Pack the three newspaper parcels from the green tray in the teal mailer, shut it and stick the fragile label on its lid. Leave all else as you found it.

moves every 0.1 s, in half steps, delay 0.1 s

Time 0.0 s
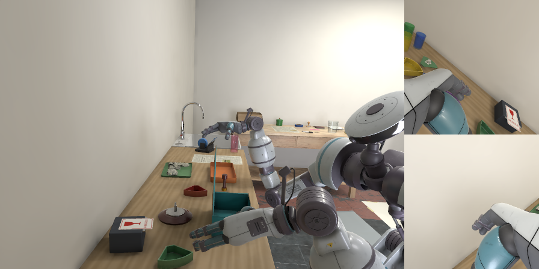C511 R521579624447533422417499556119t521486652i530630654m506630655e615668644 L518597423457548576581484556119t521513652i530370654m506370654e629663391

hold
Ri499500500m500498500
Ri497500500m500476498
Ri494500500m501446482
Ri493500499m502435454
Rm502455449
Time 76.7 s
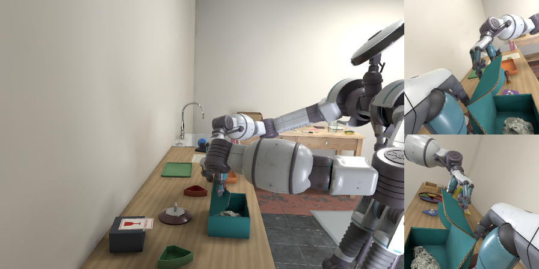C511 R521601554505592461447470421040t521516653i522599655m508555593e601579683 L516600504510592538543530415039t521483654i521402654m509445593e622558417

R509502477 L512502518t500499499
R506502479t501502501 L508502519
R503502482 L505500519
R503502485498498501500t502503501e495498494 L508502516503500503500t502498500
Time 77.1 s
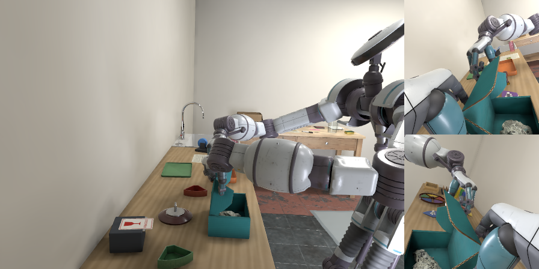C511 R522601550505592461447470421041t521515653i522599655m508555593e600579682 L518600508510592538543530415041t520485653i521402654m509445593e622558417

R514504489496498508500t501504500 L515504509503502510500t502497500
R525508493498498517500t501504500 L527506501504502517500t503496500
R533512496499498524500 L536510499506502523500
R537512498498498530500t501504500 L539512497506502529500e557512466
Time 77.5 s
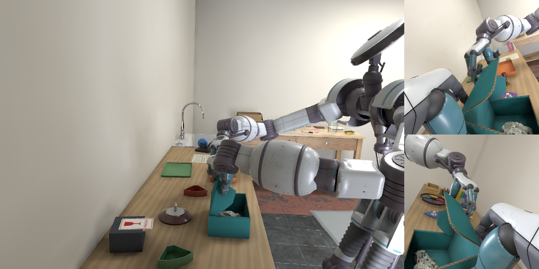C511 R526602548498592460451465420040t521516653i522599655m508555593e602580683 L522601509502592539539535415041t520484653i521402654m509445593e626560415

R540516498498498533500 L537516498505502532500t502496501e559512467
R537520498499498534500 L536518499505500532500t502496501
R534522498500498531500 L536522499506502529500t502496501
R532524497500498528500i499499500 L533524499504502527500
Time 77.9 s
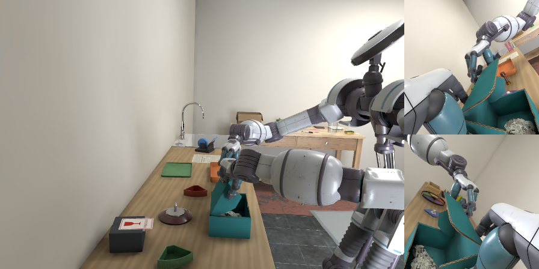C511 R533605548477589460462454420039t521518653i522599655m508555593e609584688 L529604508482589542529546416039t521483653i521402654m509445593e638563408

R529524497499496527500 L526524500505504525500
R524520498499496521500t501501500 L522520498504504520500t502499500i500498500
R516512500502498512500 L511508491505502512500t502500500
R507506502503500503500t502500500i501501500 L503494485
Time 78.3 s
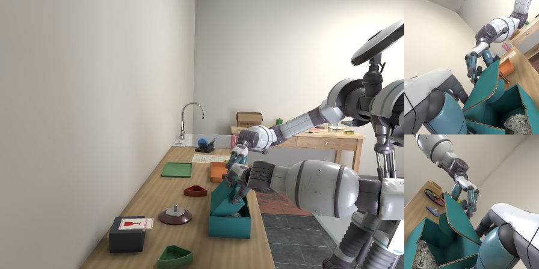C511 R538609548464584459472449419039t521518653i521599655m508555593e616589691 L534608508468584545519552416039t521483654i521401654m509445593e648567405

R503502500506502498500t502499500 L506476482498502501500t502501499i500499500
R503500500510502497500i501501500 L518460488493502501500e512464483
R503498500510502497500t502498500 L540440495488504502500t499502500e518444475
R501500502510500497500 L558428504481508502500t498502500
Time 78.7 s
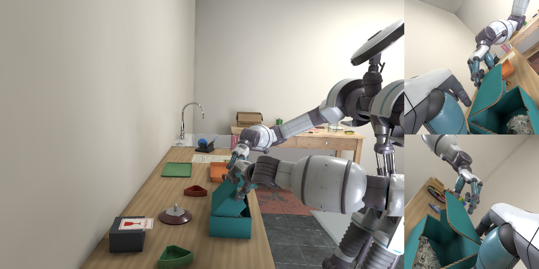C511 R538609549464587465470454416042t522516653i521602655m508555593e615589691 L538600505467585542516549414041t523484653i521400654m509445593e652561401

R500498500512496498500t499498500 L564440515477510503500
R497498500512494498500 L556464524475512505500
R496500501510492500500 L545490539473512504500
R494498499510490500500 L532504551468514505500
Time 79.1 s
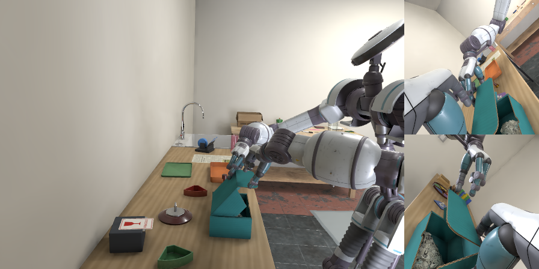C511 R538609549466589470472460413044t522514653i521603655m508555593e612587690 L549591508467589530509535407043t522485653i521399654m509445593e655553398

R496498501510490500500i501498500 L524512561465514505500
R497498500507490499500 L521514563465514505500e432494527
R497498500508490501500 L519516562468512505500
R497496500511488501500i501497500 L517518556474512506500
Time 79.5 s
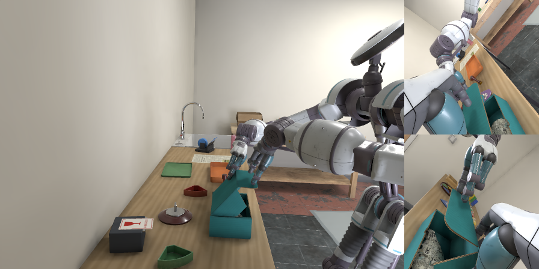C511 R538608549467591473479465409044t522514653i521602655m508555593e609582689 L554594520465593511499511401043t522485653i521399654m509445593e644551402

R496498498513484500500i500497500e474468493 L511524535484508506500
R497498497514482501500 L506530513494502505500
R497496497515484503500 L503534500498500507500
R499498496515486503500 L503540500500500510500
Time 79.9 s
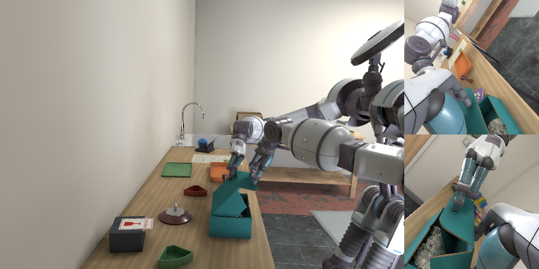C511 R537608549469592478490474404043t522514653i521601654m508555593e604577688 L556600526461592502495500400043t521486653i521399654m509445593e635553407

R500498497515486503500 L500544500501500517500
R500498497515486506500 L497546500502500524500
R500500497515488506500i501500500 L492546499503500529500i500499500
R502500496515488509500 L490544500503500529500
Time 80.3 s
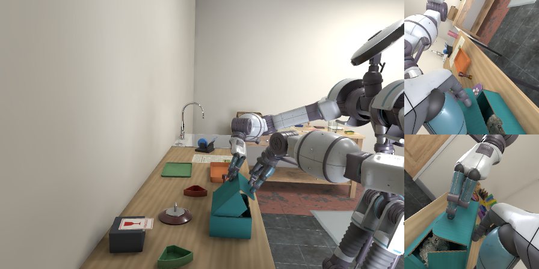C511 R537608549467593485501484401043t522514653i521600655m508555593e599573685 L555609526449586503495500400043t521485653i521399654m509445593e640557405

R503502495515488509500i500501500 L487542500502500527500i500499501
R503502495516488510500 L484538500503500526500
R506504495517486512500i500502500 L484534500502502524500
R508506494519486513500i500502500 L486530501501500523500
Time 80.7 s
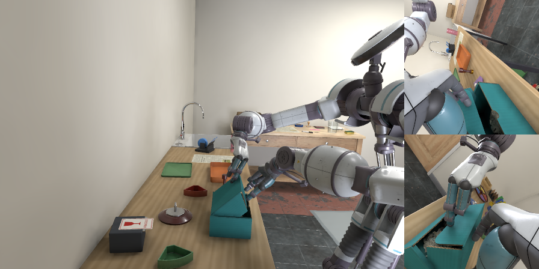C511 R538608548461592492511496401043t522514653i521600654m508555593e596570682 L552616526433574504494500400044t521486653i521398655m509445593e645563405

R509508495516490513500 L488526502501500520500i501501499
R509510495513494513500i500502500 L493524501503500516500
R512512495510494512500 L496522498502498512500
R513514497507496512500 L499522498499500508500
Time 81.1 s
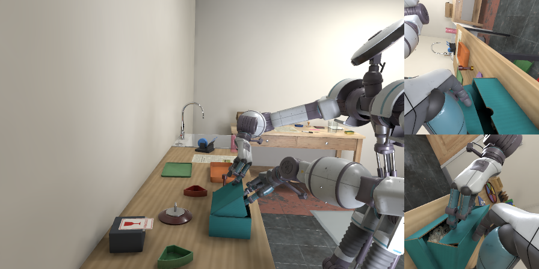C511 R539609547453588498517508402043t522514653i521601654m508555593e593568680 L550621527424565505494500400043t522486653i522399654m509445593e649568405

R512514498505498509500 L502516499499500506500i499500500
R512514498504500507500i501502501 L506512498500500500500
R512516498504500505500 L509506498
R512518498504502505500 L510502500
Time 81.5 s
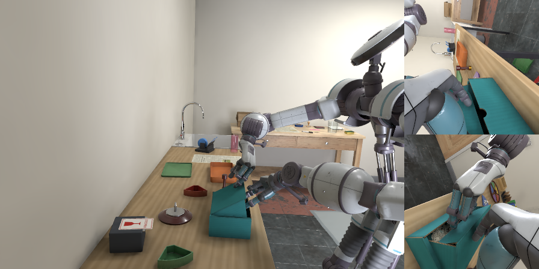C511 R541611547446584501517512402043t522514653i521601655m508555593e594570680 L551624526423563505494500400043t522485653i522399654m509445593e651571405

R509516498 L508500501
R506514498504500502500 L504498499500498497500t499500501i499500501
R504510499i502503500 L500498500
L498498501500500500500t499500500
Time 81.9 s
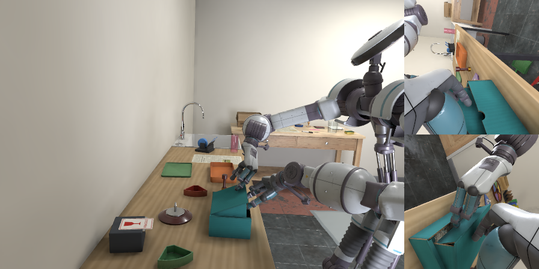C511 R543614547444583503516514402043t522514653i521601655m508555593e594571679 L553624526423564504494500400043t521486653i522399655m509445593e653571405

hold
hold
R502506499502500499500 L507490499t499501499i498498499
R503508497503502500500i502502500 L519482498i498497499
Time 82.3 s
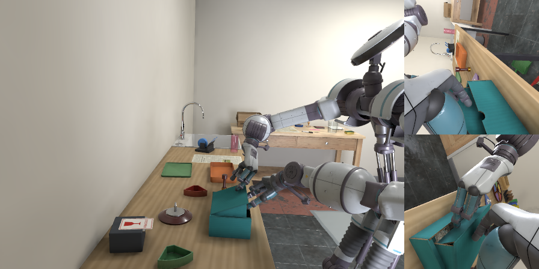C511 R543614547444583503516514402043t521514653i521601655m508555593e594571679 L553624526423564505494500400043t521486653i522399655m509445593e652571405

R504510499 L525476493t500501500
R504510499 L523474481500500500500t500499501i499499500
R504512499501502502500 L520470458497500500500i500501500
R506512498 L519466435493502501500t501498500i501502500
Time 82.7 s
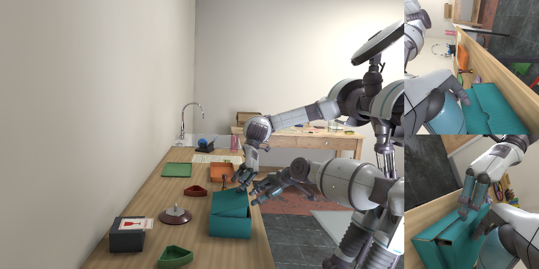C511 R544616547443582505514515402044t521514653i522602655m508555593e595573679 L558618522423564504494499400044t521486653i520397655m509445593e658565400

R507512499501502502500 L518460418490504500500t500499500i501501500
R504510499504502502500e497498497 L514456406487506500500t500493499i501506500m500500499
R504510499i500502499e496498495 L501454403482508500500t500499500i500502500m500501500
R504510499503502503500e497502497 L488456406476510502500t500497500i500504500
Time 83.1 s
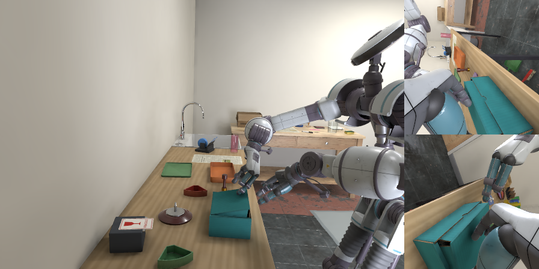C511 R545618547442581507513517402044t521514653i522602654m508555593e595573678 L561609502422563501490489401038t521481653i521402655m509445592e670547393

R504512499i499501500e500508497 L470464419470512501500t500496500i500505500m500500501
R503510500501500502500 L451470431467514501500t500494500i500506500
R502510499501500502500 L437478451466516499500t500492500i500505500
R502512499504502502500 L428488466466516499500t500496500i501506500
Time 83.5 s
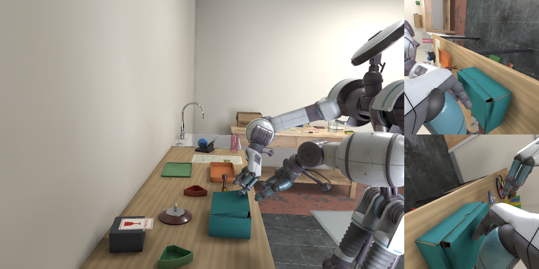C511 R546619547441580507512518402044t521514653i521602654m508555593e595574678 L554603488421562495482470406031t521477653i521406655m509446593e672542392

R502510499i501501500 L421496479464516501500t500497500e420512522
R501510502501500502500i501500500 L417500488464516501500t500496500i500505500
R503512500501500502500 L413504499464516501500t500493500i500504500
R503514500503502503500 L413512504466516499500t500496500i500504500
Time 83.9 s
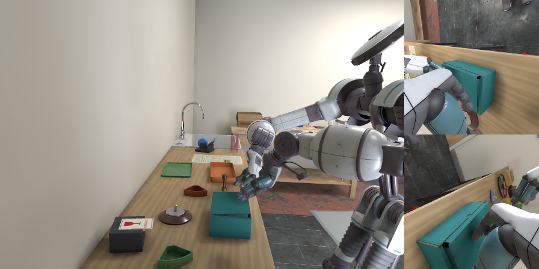C511 R546621547440580509511519402044t522514653i521602654m508555593e595575677 L538602484420560490471448420022t521472653i522413655m509446593e657544396

R503510500 L408514508466518499500t500496500i500505500
R503510500501502502500 L407516509466518499500t500496500
R502510499 L405518513464518501500t501494499i501506499m500500499e401506556
R502510499501500502500 L406522515467520501500t500499500i500501500m499500500e405502557
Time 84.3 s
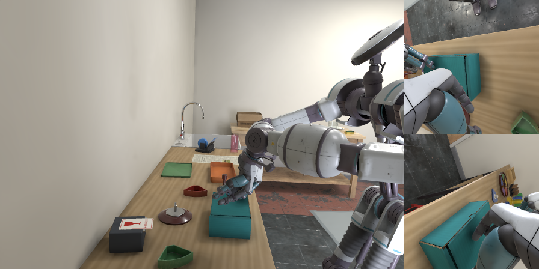C511 R547623547439578511509520402044t522514653i521602654m508555593e596578677 L516605485419557487460429442013t522465653i523419654m509446593e631548408

R501508502i501500501 L405524516467520501500t500499500i500502500e409504562
R501506502503500500500 L405528516467520501500t500491498i501509498m500500498e415506567
R500506500503502500500i501499501 L405528516468520503500t499500500i500500501m501500500e419504572
L406534512468520503500t500502501i500497501e425504572
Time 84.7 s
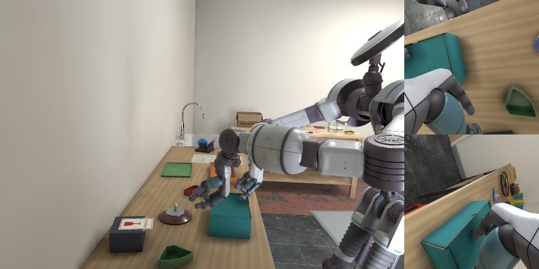C511 R547624547438578512508521403044t522514653i521602655m508555593e596578676 L498609487417554487453419464005t522460652i524424654m508446592e617549418

R500510500501500502500 L410542510470522501500t500505501i499495501m500500501
R498510501i501500500 L415542507473520502500
R498512501503502500500 L436538504478514502500
L460528502486510501500
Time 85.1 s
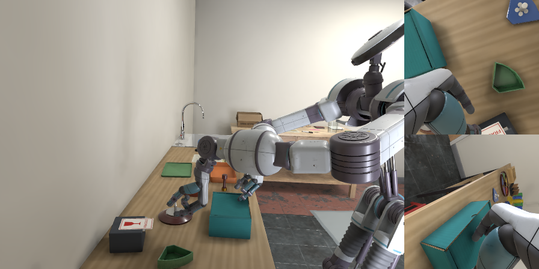C511 R547624546437577511508520402043t522514653i521601655m508555593e596579676 L480618489415551489450414488012t521465653i523419655m509446593e603550432

Ri502501500 L480516501
R498510501504500499500 L492506499
L497502500498500501500
L498500501
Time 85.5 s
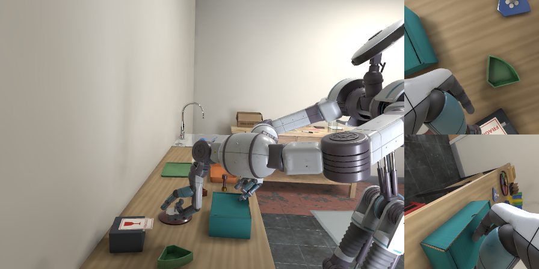C511 R547625546437577512507520402043t521514653i521600654m508555593e596579676 L476620489414550489450414494012t521465653i523419655m509446593e600552437

hold
Ri503502501
hold
R497500503 L494508499
R497484503503500497500 L487522500
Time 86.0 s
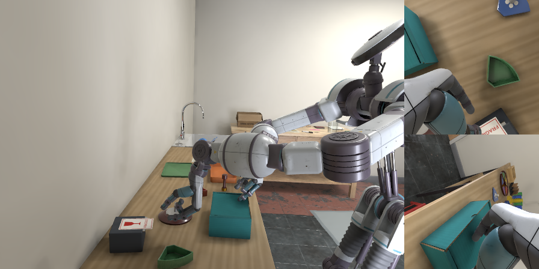C511 R547624546437577512507520402043t522514653i521601655m508555593e596579676 L476620489414550489450413494012t521465653i523419655m509446593e600552437

R491468502495504494500t500502500i501498500 L479534499
R478456502485512489500t500506499i499493499m500499498 L470536498
R471460503477516485500t500510499i499489499m500499496 L470530498
R470472504473518483500t499500500i499501500m500500501 L472522500
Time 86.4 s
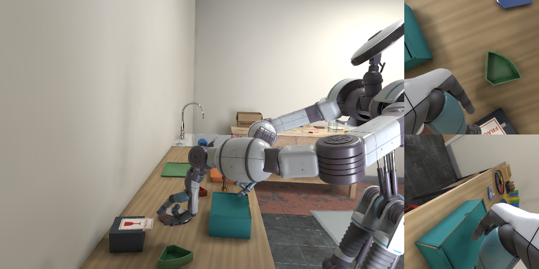C511 R545619547441580510504516401040t522517653i522599655m508555593e596577677 L472626488414550489450413494012t521465653i523419655m509446593e597555441

R468482505472518482500t499498500i499503500m500500502 L473512496
R468486505470518483500 L472506497
R470486504470518483500t501500500i500499500 L472504497
R468488505472518484500i500499500 L475504497
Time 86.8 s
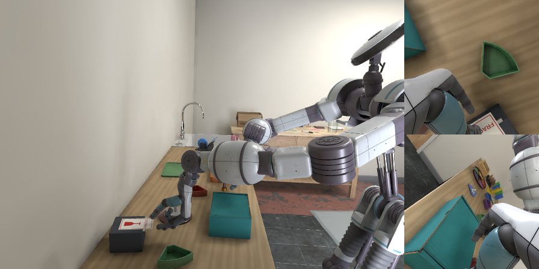C511 R538614547455589499489493401037t521518653i521598655m508554593e600579681 L465629488414550489450414494012t521465653i523419655m509446593e594557448

R475490505479514487500 L482502497
hold
L499500498
hold
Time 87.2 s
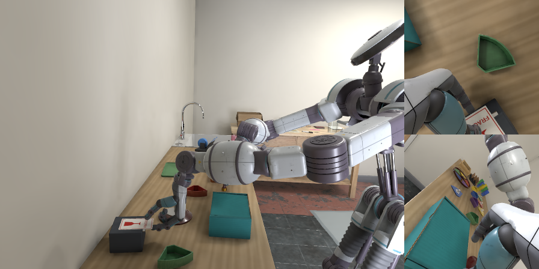C511 R535612547462592491481483403037t522519653i521597655m508554593e601580682 L462630488414550489450413494012t521465653i523419655m509446593e592557449

R500500500 Lt500496500i500504500
Lt500495500i501505500
Lt500495500i501505500
Lt500496500i501505500
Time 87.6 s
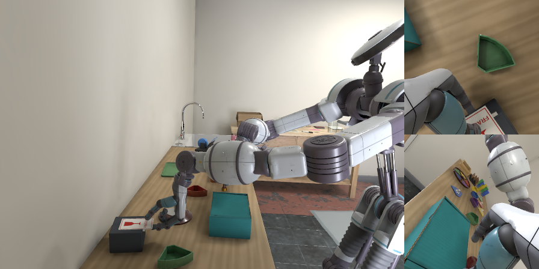C511 R535612547461592491481483403037t522519653i521597655m508554593e601580682 L462629487414550489450413494008t521462653i523422655m509446593e593557449

Lt500496500i500505500
Lt500496500i500505500
Lt500496500i501505500
Lt500496500i501506500
